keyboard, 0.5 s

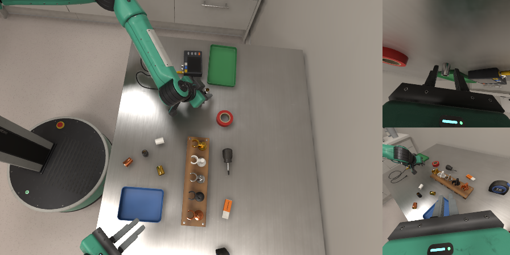R -98 642 -45, 62 52 59, 69 -1 -72, 12. L 104 795 428, 58 71 41, -58 -1 82, 40. Camera 820, 6 94 33, 100 -6 0

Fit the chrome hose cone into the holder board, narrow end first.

L> d1 f2 w1 x40
